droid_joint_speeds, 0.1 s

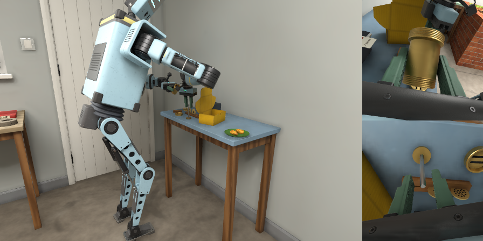R joints 80 35 -83 117 57 -89 -119, 400 -113 841, 11 4 -99, -32 95 0, 28. L joints 48 47 -48 103 129 -49 -83, 422 88 923, 0 -98 -17, -100 0 1, 43. Torso joints 458. Base. Camera -424 -1254 1140, 53 80 -28, 83 -55 0

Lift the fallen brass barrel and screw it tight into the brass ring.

[0.22, -0.01, 0.19, 0.18, 0.31, -0.28, 0.09, 0.75, 0.00, 0.00, 0.00, 0.00, 0.00, 0.00, 0.00, 0.70, 0.000, 0.000, 0.000, 0.00]
